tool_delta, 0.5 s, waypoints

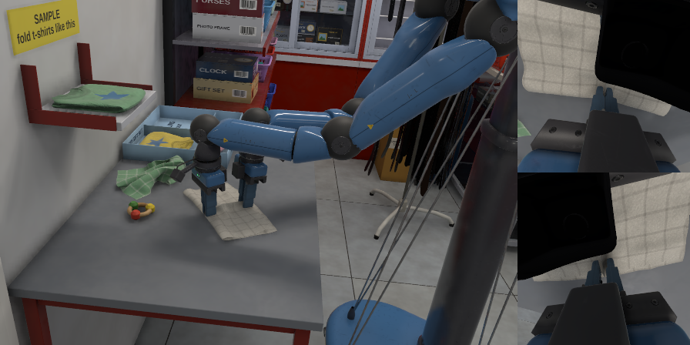R 6 608 1083, -6 100 -3, -52 0 86, 14. L -87 609 1027, 6 100 4, 52 0 -85, 5. Base. Camera 1443, 3 43 90, 100 -7 0

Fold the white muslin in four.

R501501500500500500510 L500501502500501500502 B500500500
